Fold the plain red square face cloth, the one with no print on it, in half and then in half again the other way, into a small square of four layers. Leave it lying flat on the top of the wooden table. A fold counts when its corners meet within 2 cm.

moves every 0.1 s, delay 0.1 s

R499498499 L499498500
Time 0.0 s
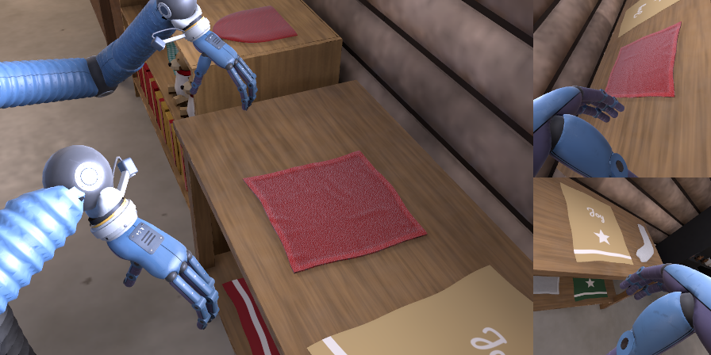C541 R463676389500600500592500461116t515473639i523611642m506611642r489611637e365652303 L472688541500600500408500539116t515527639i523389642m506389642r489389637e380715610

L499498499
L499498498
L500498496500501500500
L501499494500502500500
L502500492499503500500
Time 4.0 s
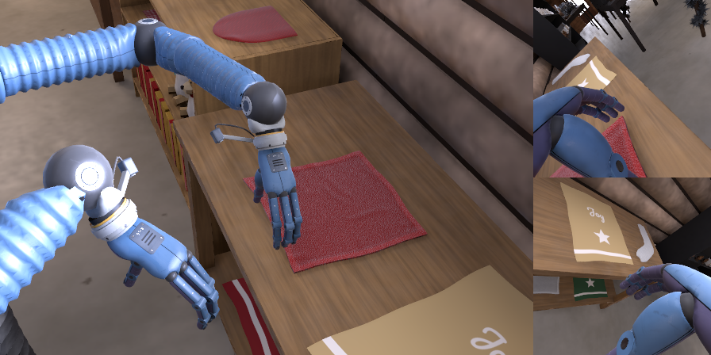C541 R463675389500600500592500461116t515473639i523611642m506611642r489611637e365652303 L502710462495600494466504594116t515527639i523389642m506389642r489388637e426672584

L509503501e505485495
L509501502501500498500e504486496
L509502504e503487497
L509501504e502488498
L509500504500499498500e502488498
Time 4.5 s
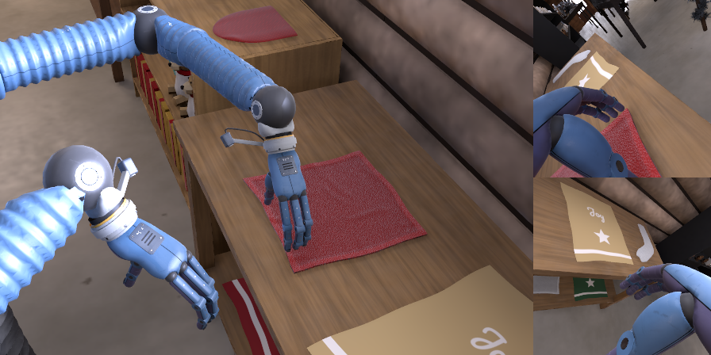C541 R463676389500600500592500461116t515473639i523611642m506611642r489611637e365652303 L507712463497600496466503594116t515527639i523389642m506389642r489388637e427664583

L508500505501499498500e503490496
L507500506e502491497
L506499505501500498500e502491497
L505500505e503493496
L505499504501499499500e502494497
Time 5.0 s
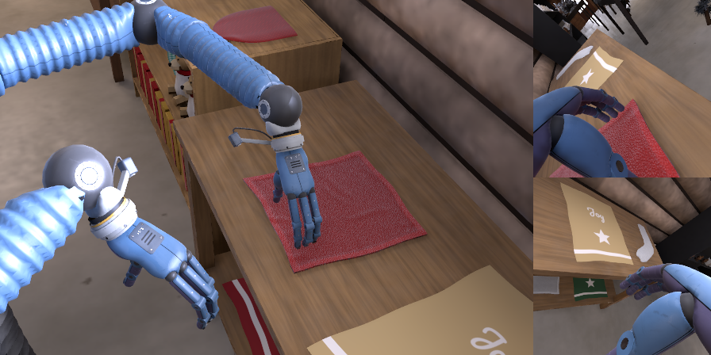C541 R463676389500600500592500461116t515473639i523611642m506611642r489611637e365652303 L512713466500600497466503594116t515527639i523389642m506389642r489388637e427658584

L504498504e502496497
L503498503e502497497
L502498502500500499500e503498496
hold
L499498500
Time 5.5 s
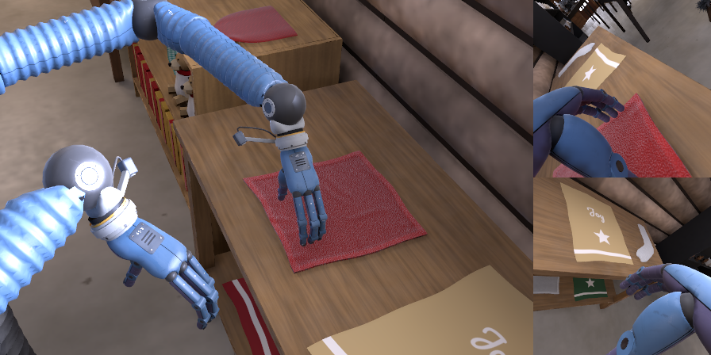C541 R463676389500600500592500461116t515473639i523611642m506611642r489611637e365652303 L514713468501600497465503594116t515527639i523389642m506389642r489388637e427656583

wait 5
L498496499
hold
hold
hold
hold
L498500500
L498503500
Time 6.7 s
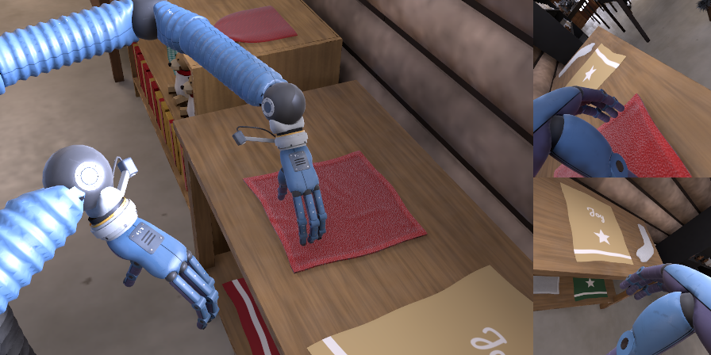C541 R463676389500600500592500461116t515473639i523611642m506611642r489611637e365652303 L514713468501600497465503594116t515527639i523389642m506389642r489388637e427656584

L499504500
L499504499
L499504499
L498504499
L498504500
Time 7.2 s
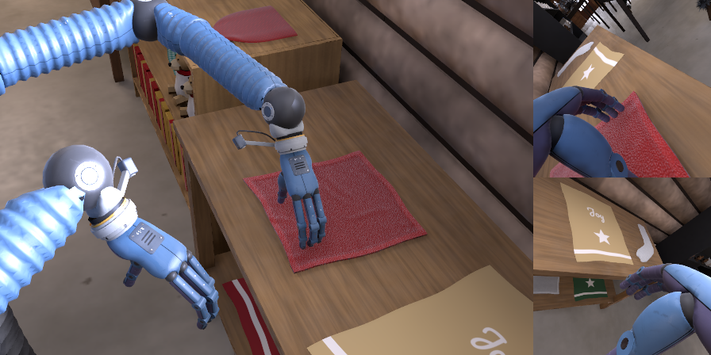C541 R463676389500600500592500461116t515473639i523611642m506611642r489611637e365652303 L514716468501600498465503594116t515527639i523389642m506389642r489388637e427657584

L499504500
L499504500
L499503499
L499503499
L499503499
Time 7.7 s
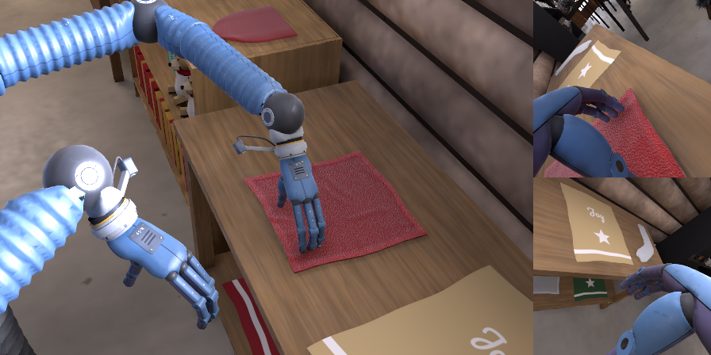C541 R463676389500600500592500461116t515473639i523611642m506611642r489611637e365652303 L514719468501600497465503594116t515527639i523389642m506389642r489388637e427659584

L498504500499500499500
L498504500
L499504500
L499498500
hold
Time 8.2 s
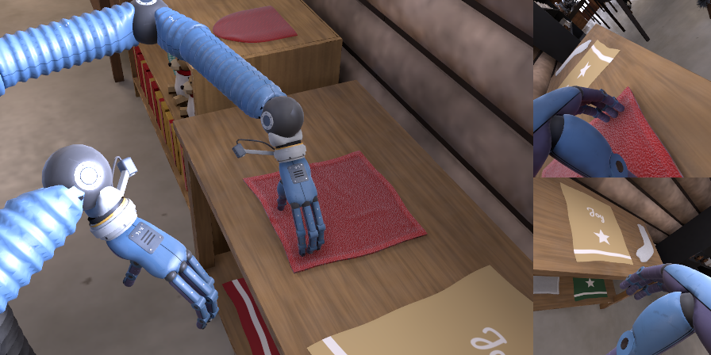C541 R462675389500600500592500460116t515473639i523611642m506611642r489611637e365652303 L514721468501600497465503594116t515528638i523389642m506389642r489388637e427659584

hold
hold
hold
hold
L499498495500497500500
L500498491500495500500
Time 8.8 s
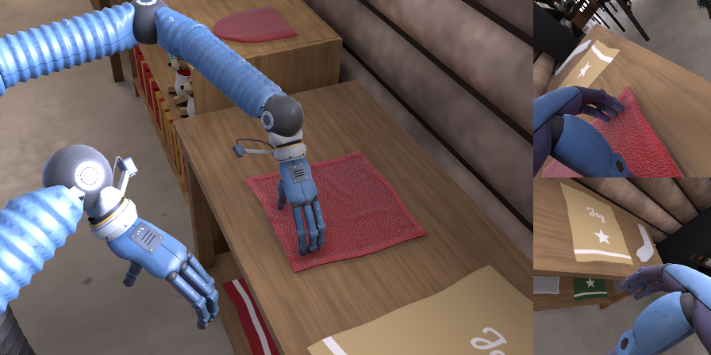C541 R463676389500600500592500461116t515473639i523611642m506611642r489611637e365652303 L514721468501600497464503593116t515527639i523389642m506389642r489388637e427659584

L501498484500492500500
L502498480500488500500t501499501
L504498477500486500500
L505498477500486499500
L505498479500488499500
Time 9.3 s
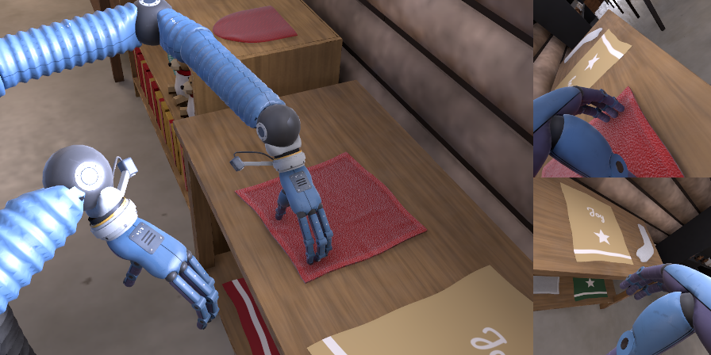C541 R463676389500600500592500461116t515473639i523611642m506611642r489611637e365652303 L516721459501600497447503585116t515527639i523389642m506389642r489388637e431657577

L505498483500490499500t501498501e511495482
L503498487500492500500
L502497492500495500500
L500495496
L499490499500499499500
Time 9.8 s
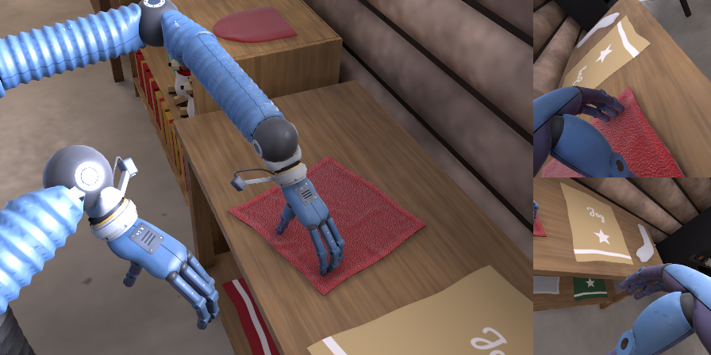C541 R463676389500600500592500461116t515473639i523611642m506611642r489611637e366652303 L518721452501600498435503576116t516527639i523389642m506389642r489388637e434655573

L499483500t499500500
L499478500
L499483499t499501499
hold
hold
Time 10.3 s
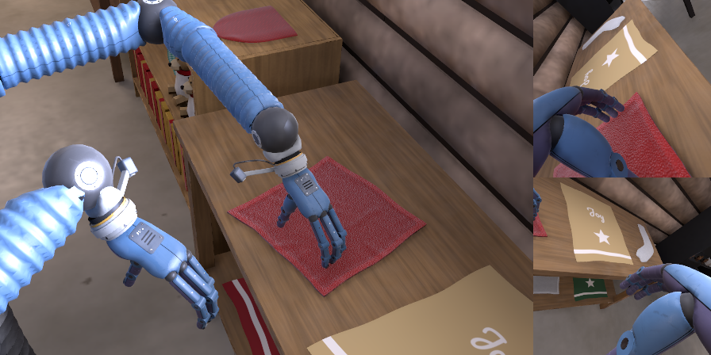C541 R462675389500600500592500461116t515473639i523611642m506611642r489611637e365652303 L518714452502600498435503576116t515527639i523389642m506389642r489388637e433653573

hold
hold
hold
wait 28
R509504506500503500500t500502501i500497500m500497500r500497500 L507493503t500486503i500503500m500503500r500503500
R520509514501506501500t500506502i500494500m500494500r500494500 L516487507501500501500t500478504i500506500m500506500r500506500
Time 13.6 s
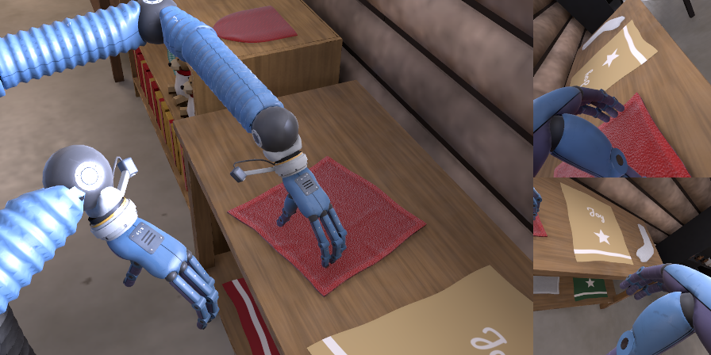C541 R463676389500600500592500460116t515473639i523611642m506611642r489611637e367652304 L518714452502600498435503576116t515527638i523389642m506389642r489389637e434653573

R529515522501509502500t500509502i500491500m500491500r500491500 L526483511502500502500t500477503i500509500m500509500r500509500e508494485
R534517525501510502500t500510501i500490500m500490500r500490500 L532482512502500502500t500483502i500510500m500510500r500510500
R536518526501510501500t500509502i500490500m500489500r500490500 L536482513502500502500t500490501i500510500m500511500r500510500
R536519525501510501500t500507502i500490500m500489500r500490500 L536486514503501502500t500492501i500510500m500511500r500510500
R536519525501510501500t500510501i500490500m500489500r500489500 L537488514503500501500t500501497i500510500m500511500r500511500
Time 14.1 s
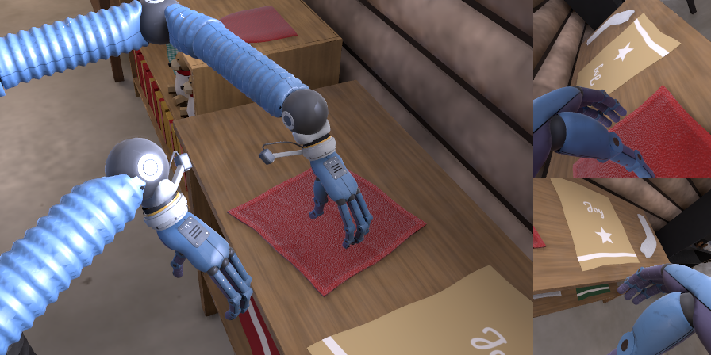C541 R480685401496600502584504446094t515486642i523596642m506596642r490597637e382654323 L534706458498600501435498576077t515496647i523404642m506404642r490403637e438651565

R536518526501509501500t500511500i500489500m500490500r500489500 L537490514503500501500t500505497i500511500m500510500r500511500
R536518526501509500500t500505499i500489500m500490500r500489500e526512549 L537492515502500501500t500505499i500511500m500510500r500511500e513501470
R537518526501508500500t500504500i500489500m500490500r500490500e524513551 L538493516502500501500i500511500m500510500r500510500e513501467
R536519526501507500500t500505498i500490500m500489500r500490500e522509554 L538495515502500500500t500496498i500511500m500511500r500510500e515504465
R536518526501507500500t500508499i500490500m500489500r500489500e520495556 L538498514502500501500t500495500i500510500m500511500r500511500
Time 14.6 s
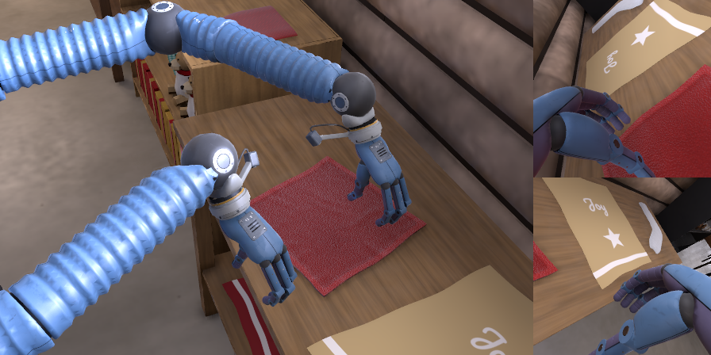C541 R500696415493600505574508433068t515496643i523578642m506579642r490579637e394658348 L555703467495600505436493576064t515501643i523422642m506421642r490421637e443650551

R536518525501507500500t500506501m500490500r500489500e518495559 L537502515t500493501m500510500r500511500
R536516524501506499500t500508501i500495500m500495500r500495500 L534506514502500500500t500491501i500505500m500505500r500505500
R532516523501505499500t500509501i500496500m500497500r500497500 L529509512502500500500t500490501i500504500m500503500r500503500
R528513520501504499500t500511501 L523508509t500498501i500502500
R521509515500503499500t500501500i500499500 L516506507t500489501i499507498m500505499
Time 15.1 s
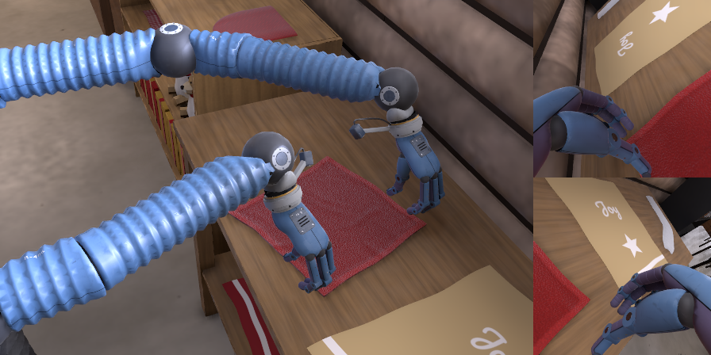C541 R519706428493599508566511425044t515509644i523568642m506567642r490568637e401657377 L574707474493599507436490576041t515488644i523432642m506433642r490432637e449654531

R514506511500502499500t500507501i500495499m500497499 L511505505t500498500i500501500m500501500
R506502505t500501500i500499500m500499500 L505501502t500497499
Rt500504500 L500498500501500500500
Rt500504500i500499500m500499500 Lt500499500
Rt500512501i499494498m500497499
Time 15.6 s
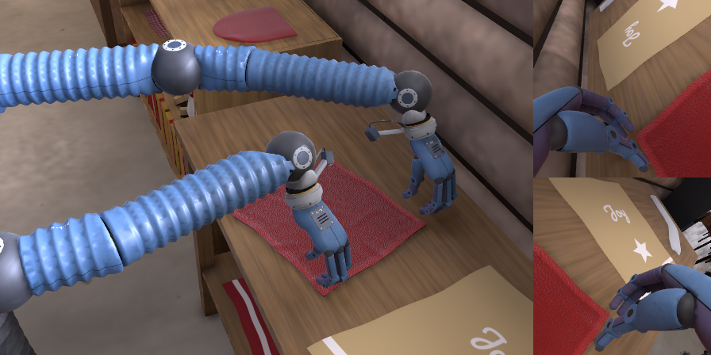C541 R525709432493599508564510424036t515514644i523566642m506566642r490567637e402658385 L579709476493599508436489576034t515483644i523434642m506434642r490433637e451656522

Rt500501500i500501500m500501500
hold
L496498500
R498497499
R497496499
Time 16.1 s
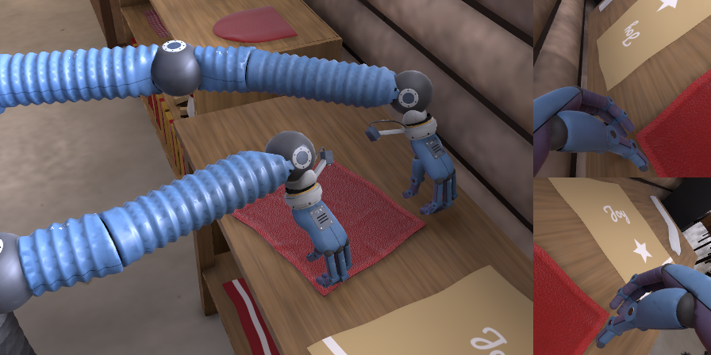C541 R525709432494599508564510424034t515517644i523566642m506566642r490567637e402658385 L579709476493599508436489576035t515484644i523434642m506434642r490433637e450656523

hold
hold
L497497499
hold
R500500499 L497499498501500499500
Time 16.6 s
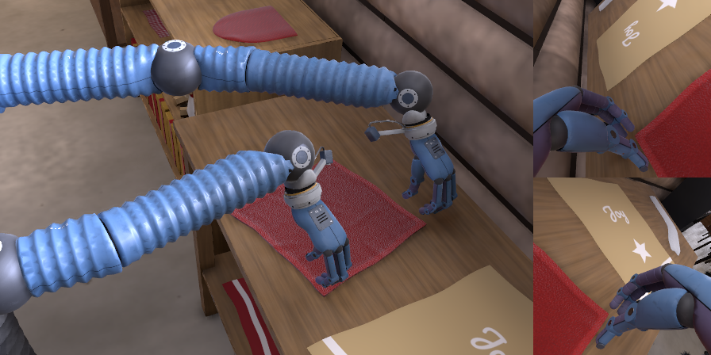C541 R525709432494599508564510424034t515517644i523566642m506566642r490567637e402657385 L579709476493599508436489576035t515484644i523434642m506434642r490433637e450656522

R504505496 L498504494502500498500
R507511494 L500510489502501497500
R507517494 L500515488
R505518495 L499516491501500498500
R502516496 L498514495501500499500
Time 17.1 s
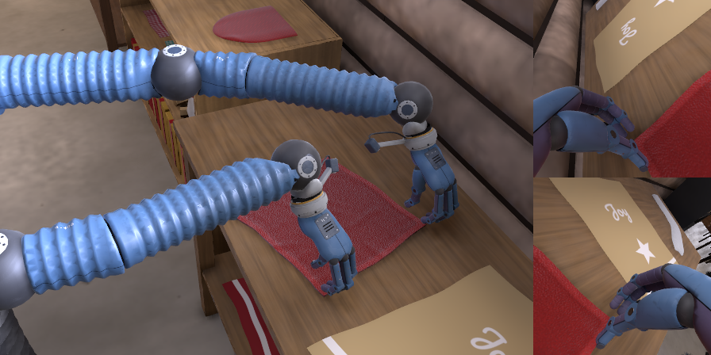C541 R528715430493599508564511424034t515517644i523566642m506566642r490567637e402661390 L580715472496599510436489576035t515484644i523434642m506434642r490433637e451659520

R499511499 L497509497
R498508499 L497507498
R498505499 L497505500
R498502499
hold
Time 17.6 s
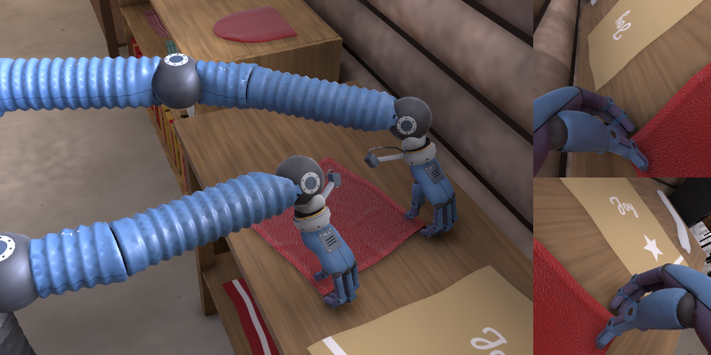C541 R529721430494599508564510424035t515516644i523566642m506566642r490567637e402663391 L580720471496599511436489576035t515484644i523434642m506434642r490433637e451662518

hold
Rt499503500i500499500m500498500r500498500 Lt500497500i500502500m500502500r500502500
Rt500505500i500496500m500495500r500495500 Lt500495500i500504500m500505500r500505500
Rr500495500 Lt500495500r500505500
Rt500505500i500496500m500495500r500495500 L496499500t500495500i500504500m500505500r500505500
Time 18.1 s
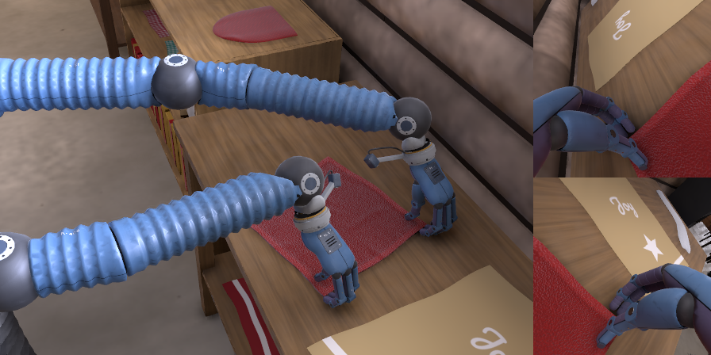C541 R529721430494599508564510424029t515519644i523562642m506562642r490563637e402663391 L580720471496599510436490576028t515481644i523437642m506438642r490437637e451662518

Rt500505500i500496500m500495500r500495500 Lt500495500i500504500m500505500r500505500
R498500499t500505500i500496500m500495500r500495500 Lt500495500i500504500m500505500r500505500
R498501499t500505500i500496500m500495500r500495500 L497499500t500495500i500504500m500505500r500505500
Rt500505500i500496500m500495500r500495500 Lt500495500i500504500m500505500r500505500
Rt501500500i500496500m500495500r500495500 L497500501t501495500i500504500m500505500r500505500
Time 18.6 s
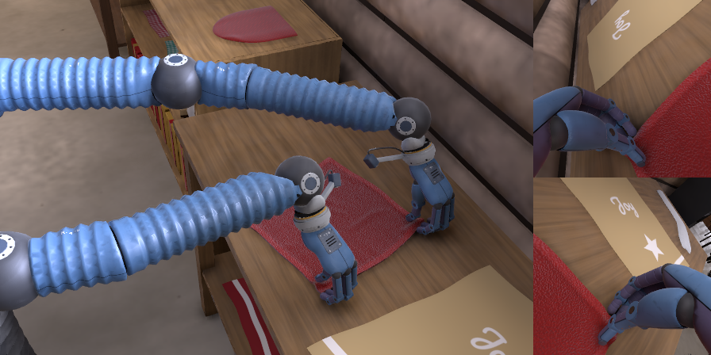C541 R529721430493599508564511424019t514521644i523557642m506555642r490555637e402663391 L580720471496599511436489576017t514477644i523443642m506446642r490445637e451662518

R498500499i500496500m500495500r500495500 Lt501495500i500504500m500505500r500505500
Ri500496500m500495500r500495500 Lt501495500i500504500m500505500r500505500
Ri500496500m500495500r500495500 Lt501500500i500504500m500505500r500505500
R497501499i500496500m500495500r500495500 Li500504500m500505500r500505500
Ri500495500m500495500r500495500 L498499499i500504500m500505500r500505500
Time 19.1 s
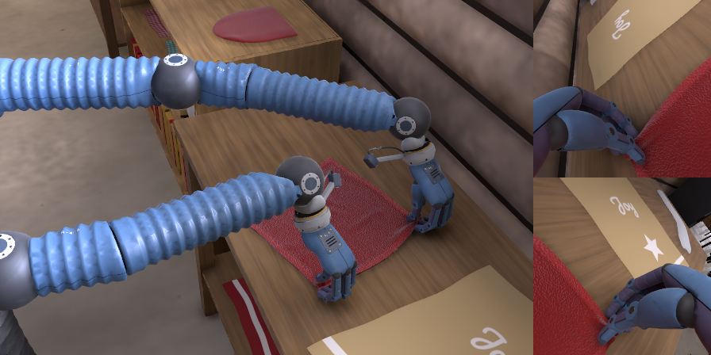C541 R529721430493599508564510424013t515521644i523550642m506547643r490547638e402663391 L580721471496599511436489576009t515476644i523450642m506454643r490453638e451662518

Ri500495500m500494500r500495500 Li500505500m500505499r500505500
Rt499500500i500495500 L497500500i500505500
R498500500i500495500 Lt500499500i500505500
Rt500501500i500498500m500499499 Li500505500m500502500
Rt500510500i499496498m500497498 Lt500493500i499502498m500502499
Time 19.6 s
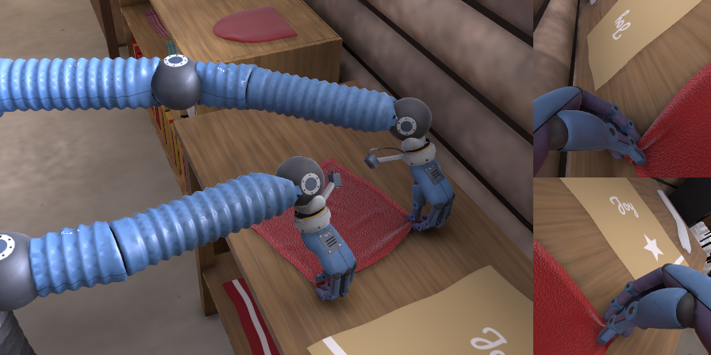C541 R529721430493599508564511424007t515520644i523544643m506542642r490542638e402663391 L580721471496599511436489576005t515477644i523456643m506458642r490458638e451662517

Rt501518500i497493496m500495497 Lt501485500i498505497m500504498
Rt501523500i497491495m500494497 L497499501t502476499i497508495m500506497
R498501499t501522499i498492496
L497500500i498509496m499506497
hold
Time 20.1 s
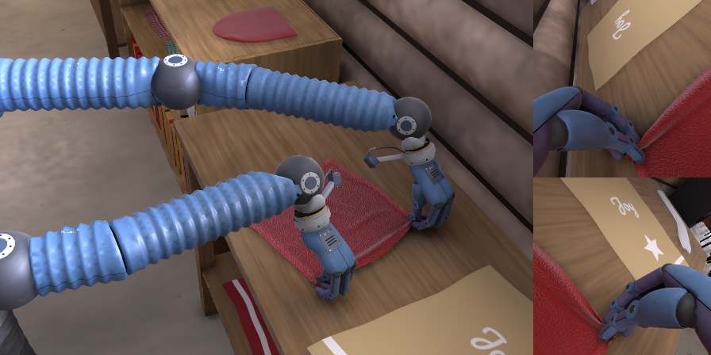C541 R529721430493599508564511424001t514525644i522540640m507541642r490542638e402663392 L580720471496599511436489576002t514475644i522457641m506458642r490458638e451662518

Rt502521499 Lt502478499
hold
hold
R496489501497500498500 L496487502497499497500
R493476504494500495500 L493473506494499495500
R488462510492499493500t501521499i497492497 L488460514491499492500
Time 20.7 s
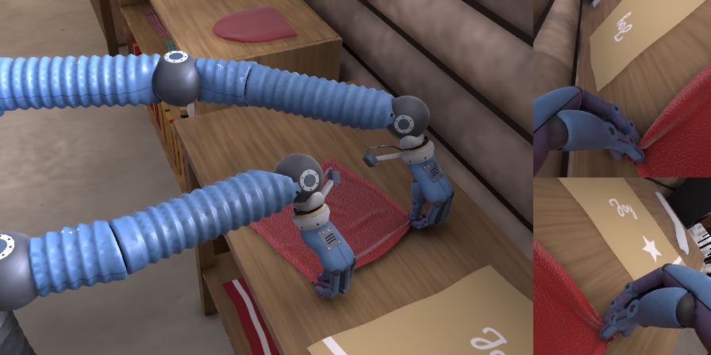C541 R529717431496600504564505423000t515526644i523540641m507542642r490542638e402661389 L580717472499600507435494576001t514474645i523458641m506458642r490458638e450660527

R483457515491499492500 L481455518490499491500e488492561
R479459520490499492500 L476457525490499491500e483494564
R475465525490499492500 L473462528490499492500e477498563
R472473529491499493500i498491495 L471472532490499493500e475505561
R470479532491499493500 L469478535490500493500e472508559
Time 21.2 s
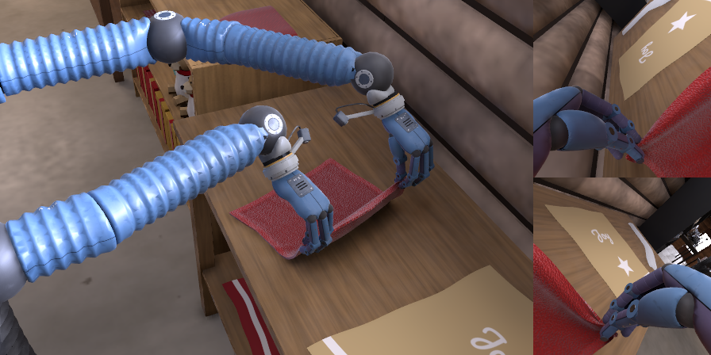C541 R519698441512598487565482426000t515526645i523540642m507542643r490542638e401648383 L569697484515598491435517574001t514474645i523457642m506458642r490458638e439656563

R468486534491499493500 L466485537491500493500m500507496e468511558
R467488535491499492500t501521499 L465488538491499492500e465511556
R466497536492499493500 L464496539490499493500e462514553
R467504535492500493500i496493497 L465502539490500493500t501479498e459515550
R468512534491500492500 L466510537490500492500
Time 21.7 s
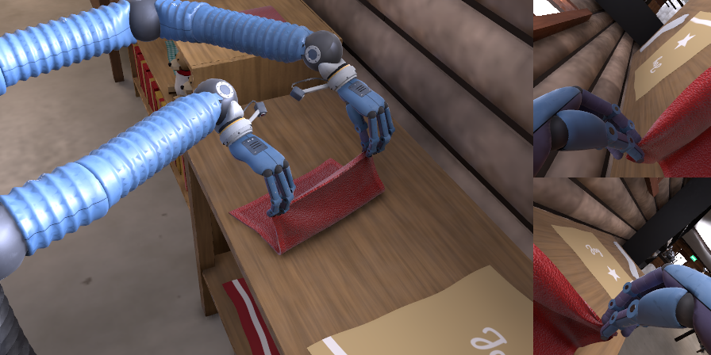C541 R503694459526592472562462431000t514528645i523539641m507543643r490542638e401643389 L552694503528593475438537569001t515473645i524457642m507457643r490458638e418661594

R469520532491499492500 L468518535491499492500i496510495
R473526528493499495500i497492495e503526526 L471524532493499494500t501478498
R477530523496500498500t502519498e503540521 L475529528496500497500
R484533516e502538518 L482533520498500499500i497511495
R490531509 L488532512
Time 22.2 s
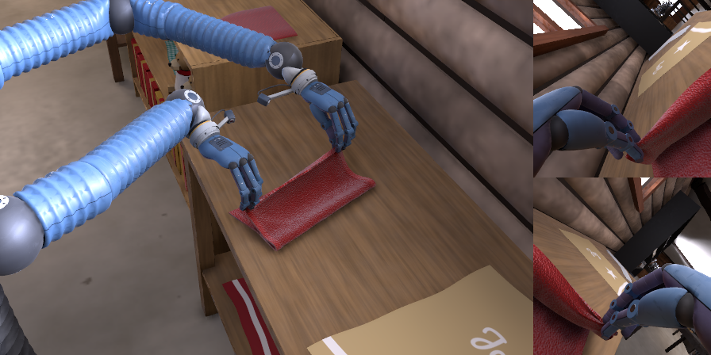C541 R491709473534587463559450436000t514528644i522540641m507544643r490542638e402654397 L540708518537587466441550564001t514472644i522456642m507457643r490458638e401666610

R494525504i497491496 L492527506
R496518502t502520499 L495519503
R497509501 L497509502
Ri498490495
hold
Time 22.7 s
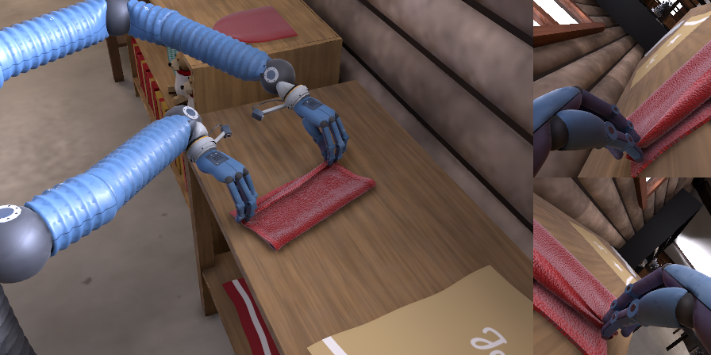C541 R489717475533587463559450436000t514529645i522540642m507544644r490542638e402659400 L537717520537587466441550564001t514472644i522456642m507457643r490458638e399668612

L499497499
hold
R499497499500500499500t501517499i497495497m498494496r500502500 L499495499t502482499i498508495m499504497r500498500
R499494499t501505500i500508500m499506498r500510500 L499492499t501495501i500495499m500492499r499487501
R499490499500500500500t501492500i501523502m499520501r500523502 L499486499501500500500t501510501i501481500m500481500r500480501
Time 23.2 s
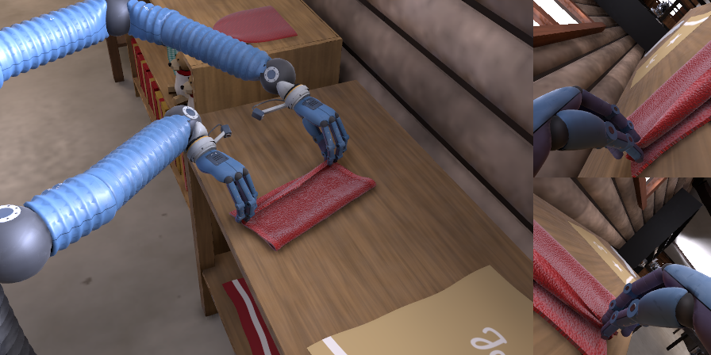C541 R489717474534586463558450436000t514529645i523541641m506546643r490545637e402659399 L538716520536587466441550564002t514471644i523454642m506454642r489454638e399668611

R498485499501500501500t501487500i501520501m500516499r500518500 L498480500502500501500t500516500i501478501m500475501r500478500
R498479501503500503500t500486499i500519500m500514499r500509499 L497474500504500504500t500517499i500479500m499482500r501488499
R497473502506500505500t500493500i499509500m500507499r500506499e500496501 L497471499508499508500t500508499i499490500r500491499
R493467499508498507500t500498500m500504500e500494491 L499475498509494509500m500498499
R485463493509495509500e500490478 L500483495508488508500i500501500
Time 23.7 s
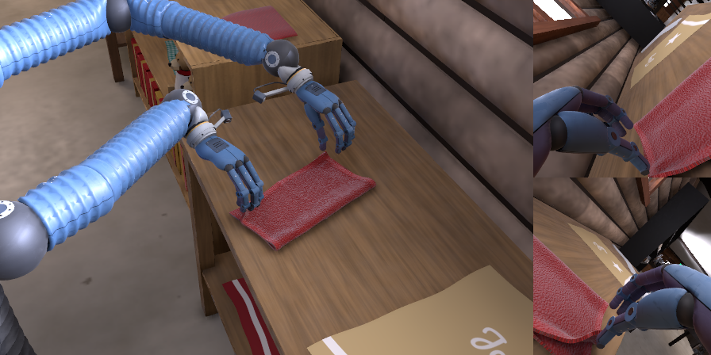C541 R489708475529590468561457433035t515516644i523567642m506566642r490565638e402655398 L537706520530592473437540567043t515488644i523429642m506430642r490431637e400665611

R479463486508491508500i500499500e498480465 L501490493506484506500
R476469479506488507500e495472457 L501493493504482505500
R475475474505486505500e493476452 L502494494502481504500
R475481472504484505500 L501495494502481504500
R475486470503484504500 L502496494502481503500e513497489
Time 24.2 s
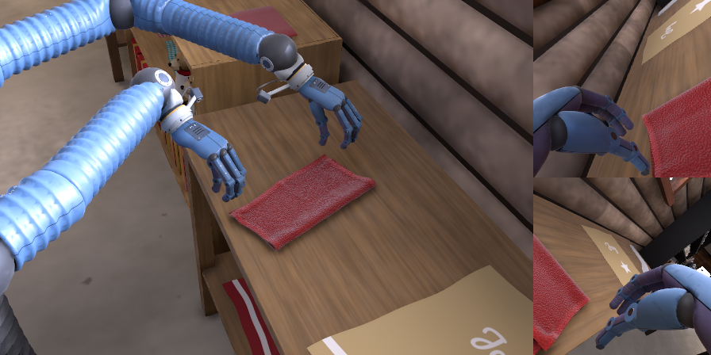C541 R476692465522597485580474446035t515516644i523566643m506566642r490568638e399642370 L538703519525596490414526544043t515488644i523430642m506430642r489429637e406661607

R476487469502484503500 L503495494502481503500e515496487
R476489469501484503500 L502496494501481504500e514497487
R477491469501484503500 L502497494501481504500
R477490469501484503500 L502497495501481504500
R476493468501483503500 L502499494501482505500
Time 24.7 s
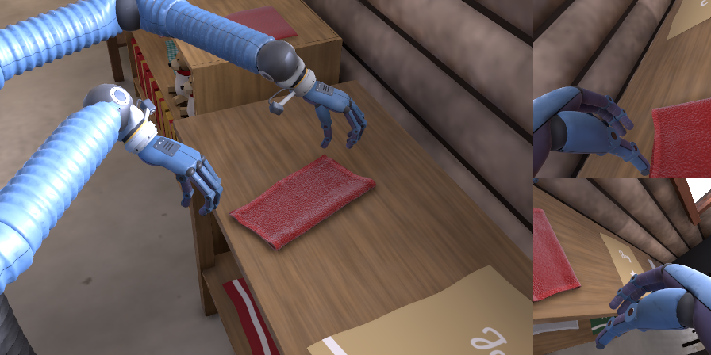C541 R464687450520598494593479471035t515516644i523566643m506566642r490568638e390640342 L540702516519598500403519512043t515488644i523430642m506430642r489429637e412659600

R477493468500483502500e478508453 L503498494500482506500
R477494467500484501500 L503498494499482506500
R477495468501484501500 L503500495499482507500e520497478
R477494468501484501500 L504499495499483507500
R477496467500484502500e471517458 L504500495499483507500
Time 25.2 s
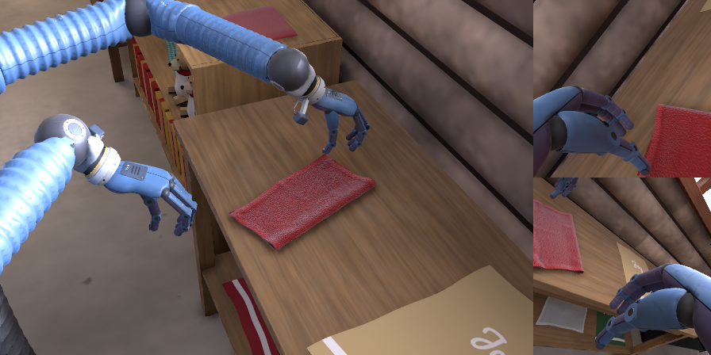C541 R452685433519598500598481500035t515516644i523566643m506566642r490568638e375643316 L541703514507600502402507479043t515488644i523430642m506430642r489429637e421658591

R478496467500483501500e469519460 L503502495498483507500
R478497467500483501500e467517461 L503504495497483507500
R477498467500484501500e465512463 L503506495497483507500
R479497469500485501500 L504506496497483507500
R482497473500487500500 L503504496497485506500
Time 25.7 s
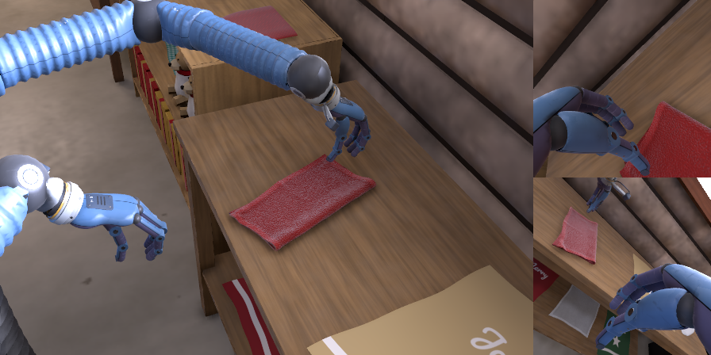C541 R441684416517598505594482529035t515516644i523566643m506566642r490568638e357649295 L543706511494600497414493450043t515488644i523430642m506430642r489429637e429657580

R485499479501489501500 L502505498497488505500
R488498483501492501500 L501504498497491503500
R492498489500495500500 L501501499498494502500
L499499499
R498499499
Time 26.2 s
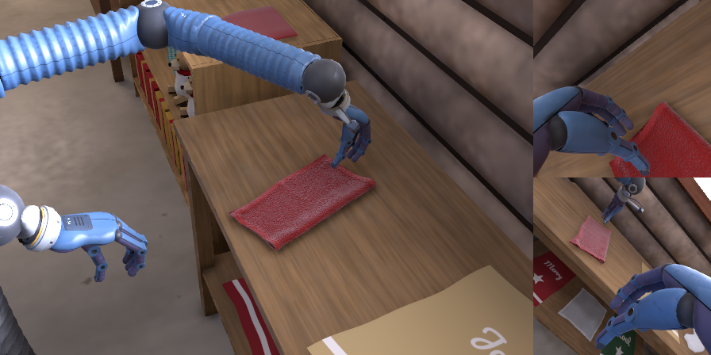C541 R436684409516598507589482541035t515516644i523566643m506566642r490568638e347651288 L544709510489599491423486438043t515488644i523430642m506430642r489429637e432658576

hold
hold
R499498499 L503506503
L507516507
L507521507
L504519505
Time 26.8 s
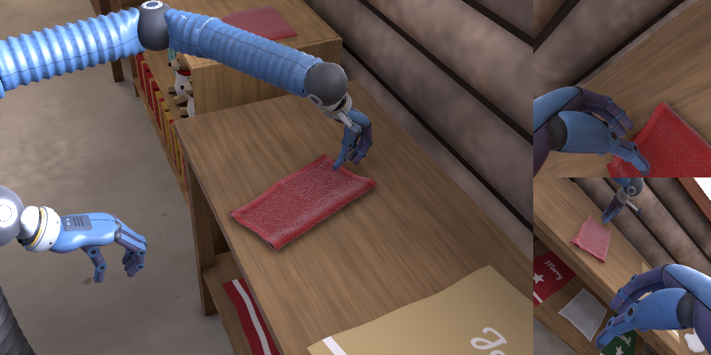C541 R436684409516598507590482541035t515516644i523566643m506566642r490568638e347651288 L546714512489599491423486438043t515488644i523430642m506430642r489429637e432661575

L501514502
L499509500
L498504499
hold
Lt500499500
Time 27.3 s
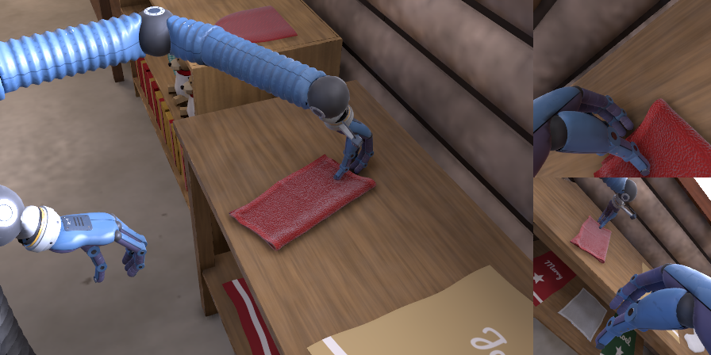C541 R436684409516598507590482541035t515516644i523566643m506566642r490568638e347651287 L547720513489599491423486438042t515488644i523430642m506430642r489429637e432663575

L499499500
Li500499500
Lt500496500i500503500m500503500r500503500
Lt500495500i500504500m500505500r500505500
Lt500495500m500505500r500505500
Lt500495500i500504500m500505500r500505500
Lt500495500i500504500m500505500r500505500
